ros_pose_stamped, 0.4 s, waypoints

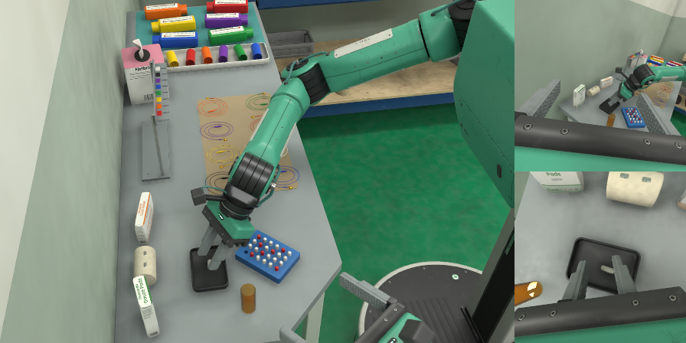R 702 34 42, 47 21 -85, 40 -91 0, 34. L 568 367 328, 59 -80 -12, -80 -59 -5, 110. Camera 705 751 950, -11 -72 -68, -99 15 -1
right_pose: {position: {x: 0.7018, y: 0.0345, z: 0.0422}, orientation: {x: -0.942, y: -0.199, z: -0.264, w: 0.056}}
right_gripper: {position: 0.0344}
left_pose: {position: {x: 0.5676, y: 0.3669, z: 0.3276}, orientation: {x: 0.659, y: -0.351, z: 0.602, w: 0.283}}
left_gripper: {position: 0.1100}

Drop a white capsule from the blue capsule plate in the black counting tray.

right_pose: {position: {x: 0.6852, y: 0.0260, z: 0.0999}, orientation: {x: -0.942, y: -0.199, z: -0.263, w: 0.054}}
right_gripper: {position: 0.0797}
left_pose: {position: {x: 0.5676, y: 0.3668, z: 0.3276}, orientation: {x: 0.659, y: -0.351, z: 0.602, w: 0.283}}
